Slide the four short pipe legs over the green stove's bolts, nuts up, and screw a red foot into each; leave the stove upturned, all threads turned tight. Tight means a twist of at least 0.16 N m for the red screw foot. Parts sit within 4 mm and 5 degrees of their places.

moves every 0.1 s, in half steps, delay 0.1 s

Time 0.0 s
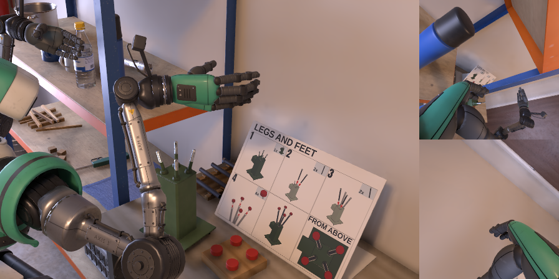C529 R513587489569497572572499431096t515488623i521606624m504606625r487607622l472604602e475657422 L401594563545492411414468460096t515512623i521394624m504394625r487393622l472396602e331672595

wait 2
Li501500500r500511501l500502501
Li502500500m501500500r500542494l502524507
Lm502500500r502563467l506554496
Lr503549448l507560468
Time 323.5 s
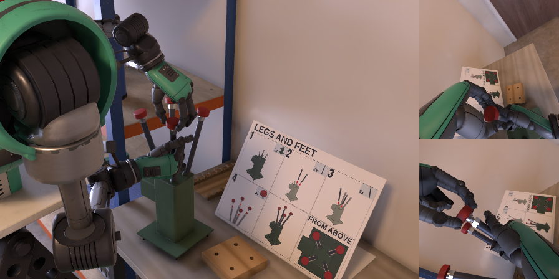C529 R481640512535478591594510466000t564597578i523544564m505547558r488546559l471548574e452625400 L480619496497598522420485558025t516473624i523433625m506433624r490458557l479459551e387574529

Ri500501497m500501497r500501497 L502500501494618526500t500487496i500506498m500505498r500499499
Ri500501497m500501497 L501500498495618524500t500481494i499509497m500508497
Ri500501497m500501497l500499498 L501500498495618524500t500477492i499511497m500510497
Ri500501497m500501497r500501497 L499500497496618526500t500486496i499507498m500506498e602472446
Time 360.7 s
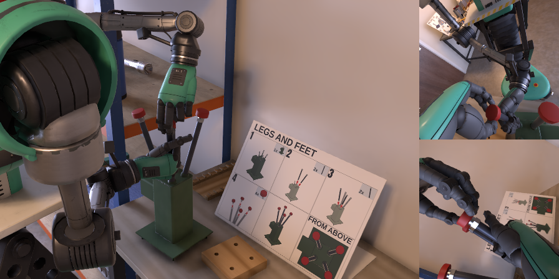C529 R481640512536478591593509466000t564597578i522543557m505545553r488544553l472541560e451625401 L479621496499598520540482590025t512472623i524430626m506435624r490459557l478459552e413569518

Lt500501500i500497500m500498500
Lt500502500m500498500
L499500502i500500499m500499499
L500500500500478496500i500501500
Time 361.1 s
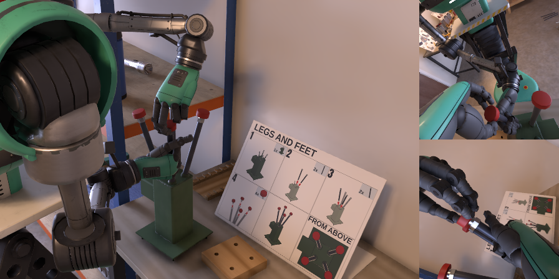C529 R481640512535478591594509466000t564597578i522543557m505545553r488544553l472541560e452625401 L479620496498598521546483587030t512474624i523427626m506431625r491459558l478460552e413569517

L500500500502436486500m501501499
Rr499501497 L499500502502400479500e414514552
L497500503503384475500
L497500501503380475500t503497501i500506500m500497502r499500508l501501508
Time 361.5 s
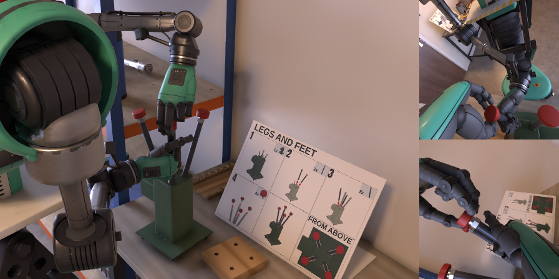C529 R481640512535478591594510466000t564597578i522543557m505545553r488544553l472541560e452625400 L479621496497598521510479597031t512475624i523428626m506431624r491459558l478460552e405571523

L498498499502380473500
L498498499501402477500t502497501i500503500
L498498499499448487500t502491497i499505498m500505498r500500501l500500501
L497500501500488496500t503476491i498514496m499513495r500500498l500500497
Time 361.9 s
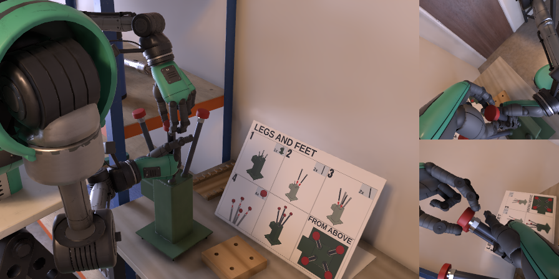C529 R481640512535478591594509466000t564598578i522543556m505545553r487544553l472541560e452626400 L479621496497598521432483571028t514473625i524431626m506428626r490459566l479461560e386573530

L499500502500506500500t505464483i497521493m499519493r500500497
L500498500500522504500t505466485m499516494r500500497
L500498500498550510500t504473490i498518495m500514496r500500497l501499498
L500498500498576516500t503474490i498517495m500512496r500500497l501499498
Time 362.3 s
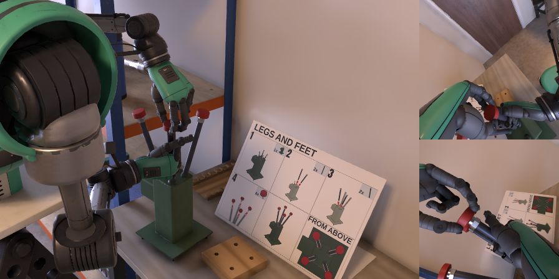C529 R481640512535478591594510467000t564598578i522543556m505545553r487543552l472541560e452626400 L478621496497598521438482576023t515470624i523432625m505432624r490460562l479461557e388573529

L498498499497586518500t501476491i498516495m501510496l501499498e568484480
L496500499499588519500t498476491r500499497l500500498
L496500499499588519500m501508497l500500498
Rl500500498 L496500499498574516500t496475490i499517495m501509497r500499497l500500498
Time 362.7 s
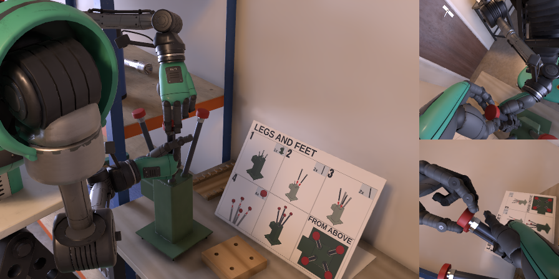C529 R481640512535478591594509466000t564597578i522543557m505545553r487543552l472541560e451625401 L479621496498598521492479597023t519470624i523431625m505434624r490459559l479460554e402570524

L494498500498542510500t495476491i499516495m501508497l500499498
Lt494477491
Lt494478492i499515496m501507497r499499499l500499499
Lt494479492
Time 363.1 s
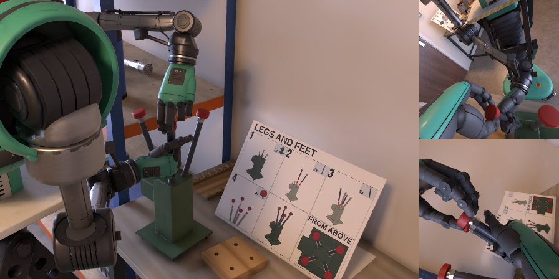C529 R481640512536478591593509465000t564597578i522543557m505545553r487543552l472541560e451625401 L479621496498598520518480596023t518470624i524431625m506433624r490458557l478459552e406570522

Lt494479492i499514496r500499499
L496500499t494479492
Ri500501500m501500500r501500500l500500501 Lt497488496i499508498m500504498
Ri500502518m500499520r501499520l500504513 Lt501499500i500501500m500501500
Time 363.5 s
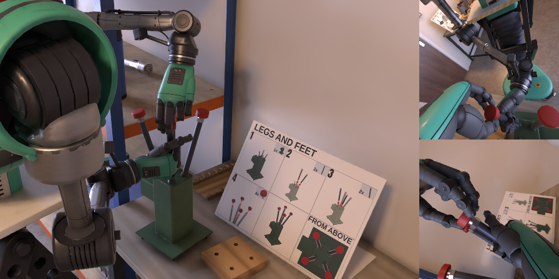C529 R481640512536478591593509465000t564597578i522543557m505545553r487543552l472541560e451625401 L479621496498598521518480596023t516470624i525432625m506433625r490457556l478458551e406570522

Ri500519540m500514545r500515544l498517526 Lt501501500i500499500m500499500r499500500
Ri500534542m499537550r499531547l496528527 Lt501501500i500498500m500499500
Ri501536527m500541535l496526517 Lt501501500i500497500m500498500
Ri501519509m500524513r499518510l498512505 Lt501501500i500497500m500498500
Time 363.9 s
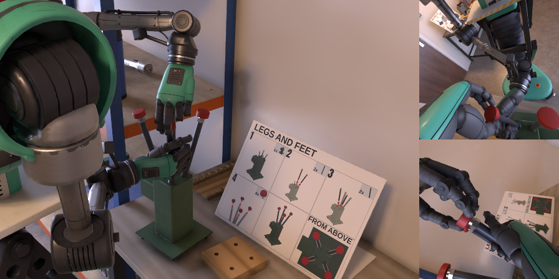C529 R481640511535479591593510466000t564596579i522566600m505566604r488563601l469562589e451626400 L478620496498598521519480596028t517473624i525430625m505431625r489458556l478458551e406570522

Rt500499501i501509502m500511503r499511503l500503500 Lt500506500i499497500m501495500r500501502l500501501
Rm500504501r500507501 Lt499506500r501502506l501502505
Ri500502500 Lt498504500m501498500l500501504
Rr500501500 Lm500501500l500501502
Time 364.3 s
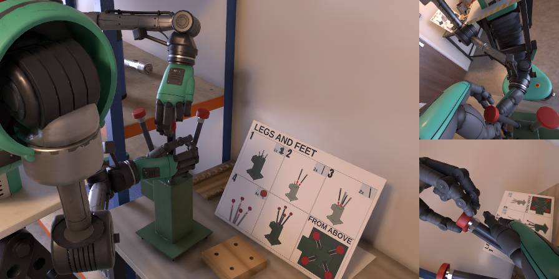C529 R481640511535480591594510466000t564596579i523580605m505584611r487578606l468569591e451626400 L478620496498598521519480596037t517479624i524427626m506426625r490459560l478460554e406570522

Rt500499502 Lr500500502l501502503
Rt500498502 Lr500500502l501501503
L499496502r500500502l501501502
R498498506 L500492500r500500502l500500502
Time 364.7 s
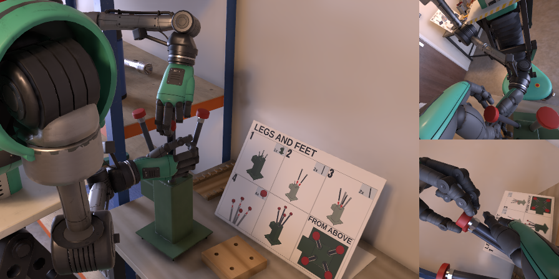C529 R481640511535480591594510466000t564596580i523580605m505584611r487578606l469569591e451626399 L478621496498598521519480596037t515479624i524427626m506427625r490460563l479462557e406570522

Rt501499501 L501482498m500499500r500500502
R498496506 L500470496
L493458491
L482454486
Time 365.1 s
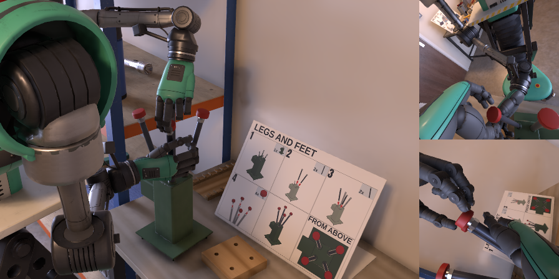C529 R481640511535480591594510466000t564595580i523580605m505584611r487578606l469569591e451626399 L478616495498598521519480596038t515479624i524427626m506427625r490460565l479462559e406568522

L476460486
Rt501499500 L472472489
R499498504 L480486492
R500498500 L488494497
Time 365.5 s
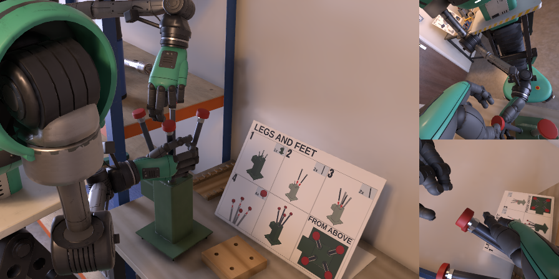C529 R481640511535480591594510466000t564596580i523580605m505584611r487578606l469569591e451626399 L474609492498598521519480596038t515479624i524427626m506426625r490460565l479462559e403566525

R500498494
R502500486
R502504475t501500500
R500508463t500501500
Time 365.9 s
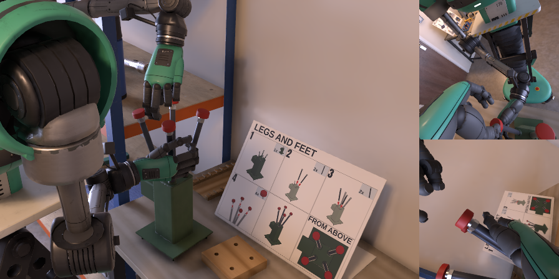C529 R481641509535480592594510466000t565595580i523580605m505584611r487578606l469569591e452626396 L473609492498598521519480596038t515479624i524427626m506426625r490460565l479462559e403566525

R496510451e508502458
R491512438e508502447
R489508426e507500434
R491500416e506496421
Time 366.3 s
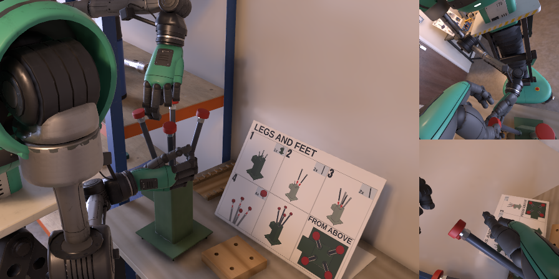C529 R480643499535481592594510466000t565596580i523580605m505584611r487578606l469569591e453626386 L473609492498598521519480596038t515479624i524427626m506426625r490460565l479462559e403566525

R497482410e511490414
R507464412e517484410
R515456426
R516462448
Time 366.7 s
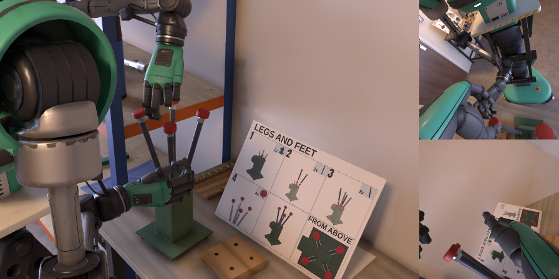C529 R480638481535481592594510466000t565596580i523580605m505584611r487578606l469569591e456624368 L473609492498598521519480596038t515479624i524427626m506426625r490460565l479462559e403566525

R512474470 L500500500
hold
R501496498
hold
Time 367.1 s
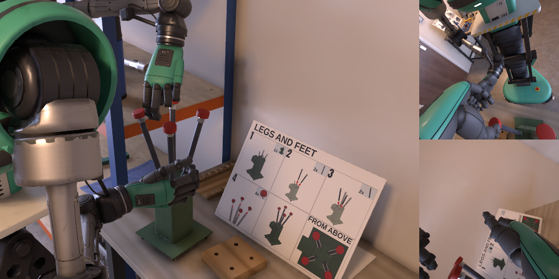C529 R482634476535481592594510466000t565596580i523580605m505584611r487578606l469569591e457622364 L473609492498598521519480596038t515479624i524427626m506426625r490460565l479462559e403567525

hold
L500496500498496499500
L499494504497490497500t500502500i500499500m500499500e488494508
L494490509495480496500
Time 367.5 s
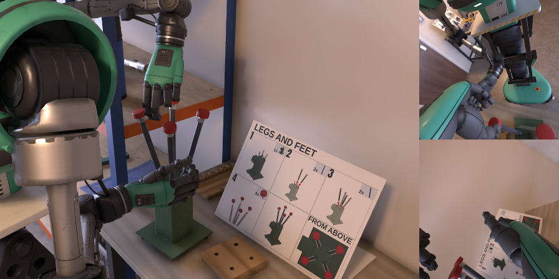C529 R482634476535480591594510466000t565596580i523580605m505584611r487578606l469569591e457622364 L473608492498598520517481597038t515479624i524427626m506426625r490460565l479462559e402566525

L488488513494470493500i500498500m500498500
L485488516493464491500t500501500
L484492519491462490500
L483494521491462490500
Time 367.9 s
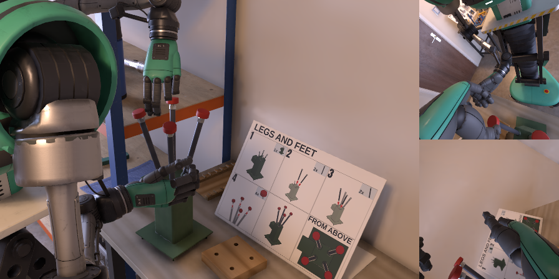C529 R482634476535480591594510466000t565596580i523580605m505584611r487578606l469569591e457622364 L471607494499599516499484599041t515481624i524425626m506424625r490460565l479462559e395567528

L483496521491462490500
L483500521491460490500
L483502521491460490500
L481504520490462492500
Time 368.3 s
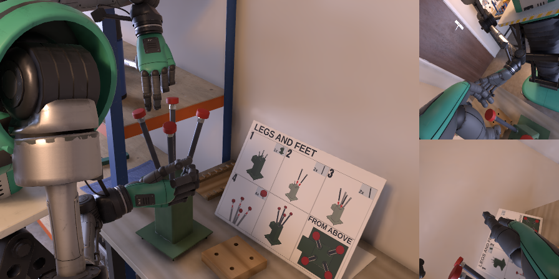C529 R482634476535480591594510466000t565596580i523580605m505584611r487578606l469569591e457622364 L468606498503599510468492594042t515481624i524425626m506424625r490460565l479462559e379570532

L481504520493462491500e435500506
L483504521493462491500
L483504521491460490500
L483506521491462490500
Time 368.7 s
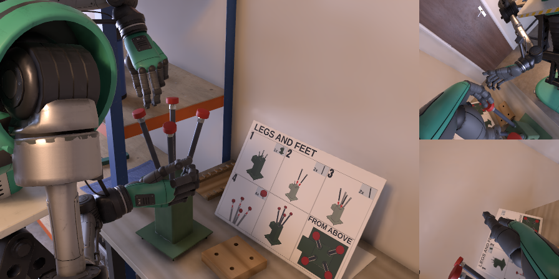C529 R482634476535480591594510466000t565596580i523580605m505584611r487578606l469569591e457622364 L464607502507600506444499583042t515481624i524425626m506424625r490460565l479462559e366570533

L481508520491462490500
L482508519491462490500
L484508519491460490500
L484510519493460491500
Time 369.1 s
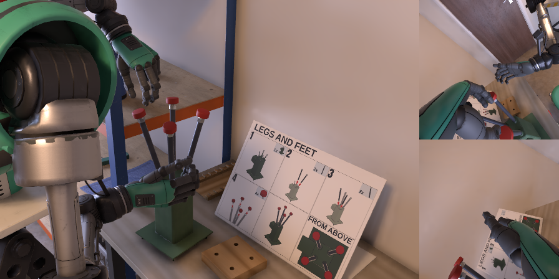C529 R482634476535480591594510466000t565596580i523580605m505584611r487578606l469569591e457622364 L461608506512599502426508567042t515481624i524425626m506424625r490460565l479462559e357570532

L484512519493462491500
L486514518491462490500
L487516516491462490500
L490518513493464491500
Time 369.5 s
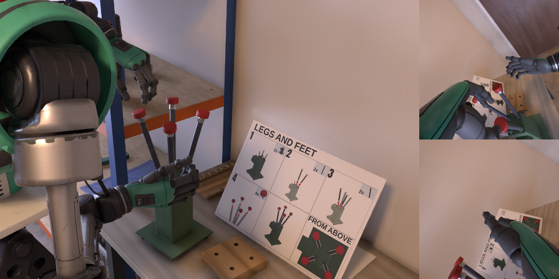C529 R482634476535480591594510466000t565596580i523580605m505584611r487578606l469569591e457622364 L458611510520598500410518541042t515481624i524425626m506424625r490460565l479462559e343570528

L492518510492466493500
L495514507494474493500
L499510504496484494500
L501504503499492497500
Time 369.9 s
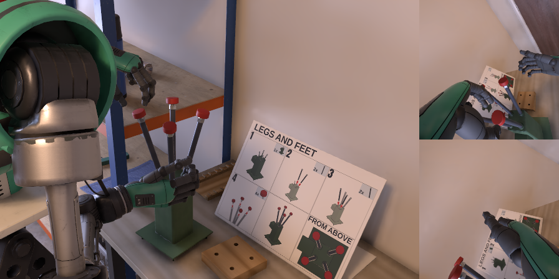C529 R482634476535480591594510466000t565596580i523580605m505584611r487578606l469569591e457622364 L457614512525597501405524520042t515481624i524425626m506424625r490460565l479462559e338570526

L500502500
hold
hold
hold
L503506499
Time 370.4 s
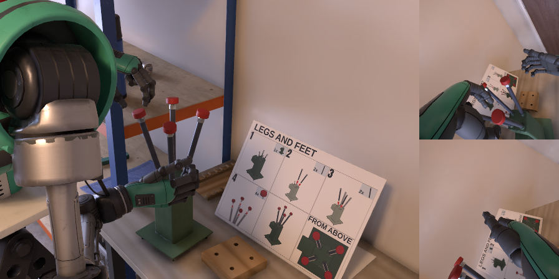C529 R482634476535480591594510466000t565596580i523580605m505584611r487578606l469569591e457622364 L457615512525597501405525518042t515481624i524425626m506424625r490460565l479462559e338570526

L504514500
L509526499
L512530498501500498500
L513526499e512508503
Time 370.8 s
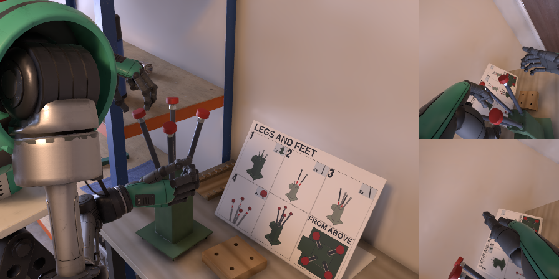C529 R482634476535480591594510466000t565596580i523580605m505584611r487578606l469569591e457622364 L458618512525597501405525518042t515481624i524425626m506424625r490460565l479462559e339571526

L512516498
L513506501
L511502500
L511498500
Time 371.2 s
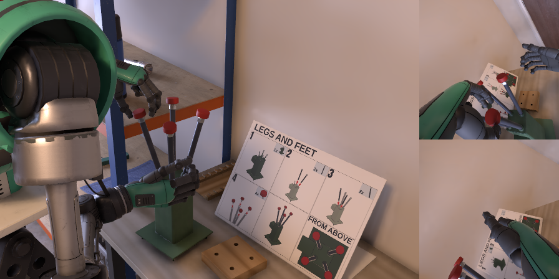C529 R482634476535480591594510466000t565596580i523580605m505584611r487578606l469569591e457622364 L461621512526597501405525518042t515481624i524425626m506424625r490460565l479462559e342573527

L509496499
L506498500
hold
L500500500
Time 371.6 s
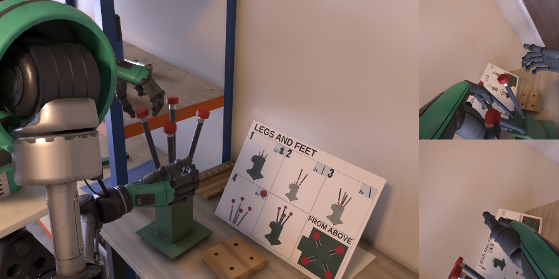C529 R482634476535480591594510466000t565596580i523580605m505584611r487578606l469569591e457622364 L462621512526597501405525518042t515482624i524425626m506424625r490460565l479462559e344573527

L498500499
L496500500
L494500500
L494500500
L492498499
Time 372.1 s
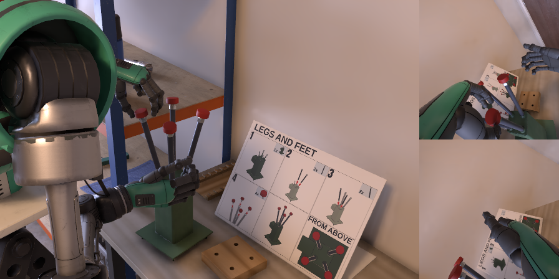C529 R482634476535480591594510466000t565596580i523580605m505584611r487578606l469569591e457622364 L461621512526597501405525518042t515482624i524425626m506424625r490460565l479462559e343573527

L489492500
L487484501
L486474503497496501500
L488468504497488503500
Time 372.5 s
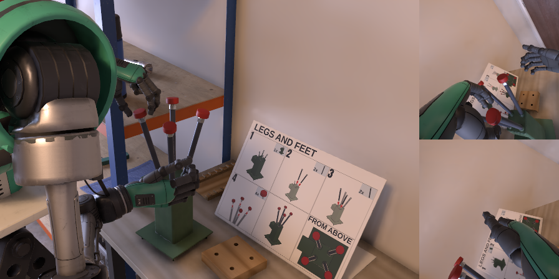C529 R482634476535480591594510466000t565596580i523580605m505584611r487578606l469569591e457622364 L459619512526597501405525518042t515482624i524425626m506424625r490460565l479462559e340571527

L495466507493480506500
L504470512493472508500
L511476515492466510500
L516482519492462510500
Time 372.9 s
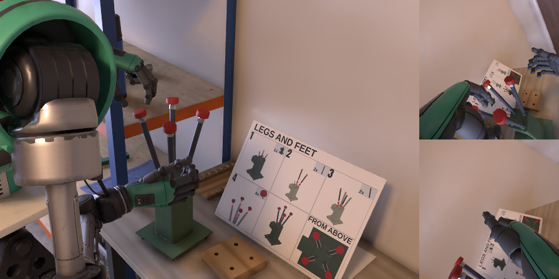C529 R482634476535480591594510466000t565596580i523580605m505584611r487578606l469569591e457622364 L458613514522598500403522502042t515482624i524425626m506424625r490460565l479462559e341570527

L520488521489460511500
L521490523489460511500
L521492523490462509500
L523494522492462510500
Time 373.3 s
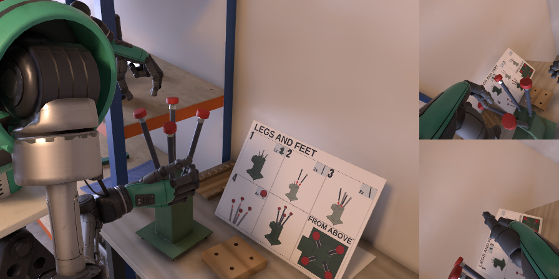C529 R482634476535480591594510466000t565596580i523580605m505584611r487578606l469569591e457622364 L462610518515599498405514474042t515482624i524425626m506424625r490460565l479462559e348573529

L523496522492462510500
L523496522491462511500e549502511
L521496523489462511500
L523498524489462511500
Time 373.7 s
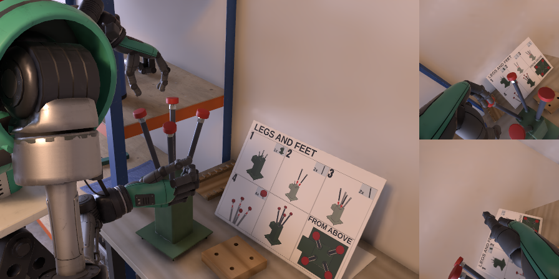C529 R482634476535480591594510466000t565596580i523580605m505584611r487578606l469569591e457622364 L466610523509599494414505449042t515482624i524425626m506424625r490460565l479462559e358574531

L523500522492462510500
L523500522492462510500
L521502522491462511500
L521502522489462511500
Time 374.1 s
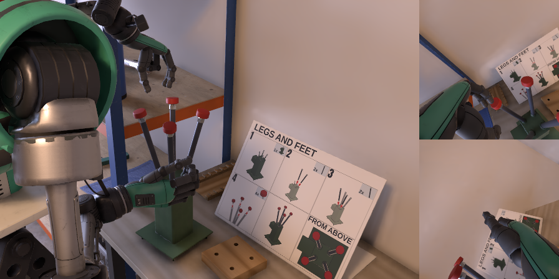C529 R482634476535480591594510466000t565596580i523580605m505584611r487578606l469569591e457622364 L470610527505599489431495428042t515482624i524425626m506424625r490460565l479462559e369575531

L521504522492462510500
L521506522492462510500
L521508522491462511500
L522510520489462511500
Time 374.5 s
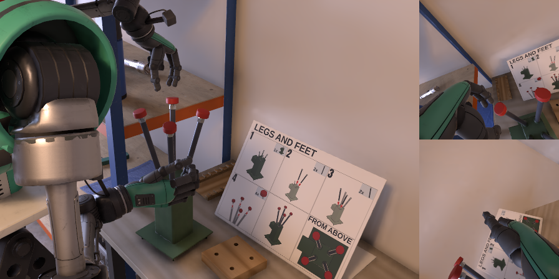C529 R482634476535480591594510466000t565596580i523580605m505584611r487578606l469569591e457622364 L475611531502598483453485413042t515482624i524425626m506424625r490460565l479462559e379576530

L519514516490464509500
L515516510493466508500
L509514506495474507500
L506510502496484505500
